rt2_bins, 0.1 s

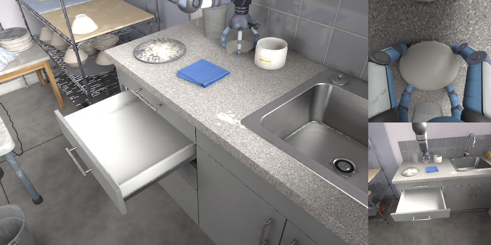R 509 145 926, 0 0 -100, -87 49 0, 121, tips 0 -70 147, 67 0 147, 0 67 147, -68 -1 147. Base. Camera -130 -999 1555, 23 74 -64, 94 -34 -5

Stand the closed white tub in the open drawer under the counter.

0 128 128 128 128 128 128 78 128 128 128 128 128 128 128 128 128 128 129 128 128 128 128
